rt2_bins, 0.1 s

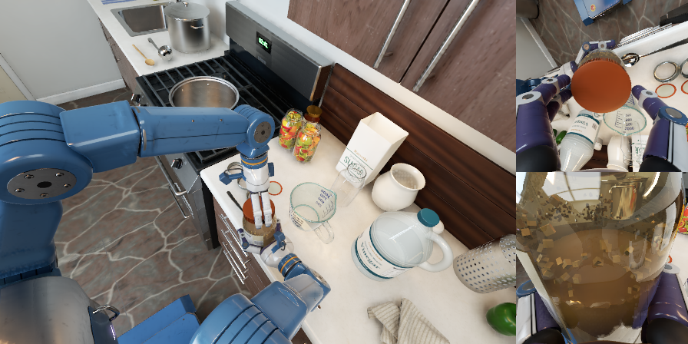R 569 101 1023, 0 97 -25, 100 0 0, 59, tips 0 -45 144, 12 31 145, -12 31 145. L 570 95 1139, -1 -26 -97, 42 88 -24, 88, tips 0 53 146, 12 -53 147, -12 -52 147. Camera 355 -134 1681, 40 47 -79, 82 -57 8

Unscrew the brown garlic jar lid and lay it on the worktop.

0 128 128 128 128 128 128 166 128 128 128 128 128 128 128 128 128 128 128 127 128 119 91 66 128 128 128 128 128 128 128 127 128
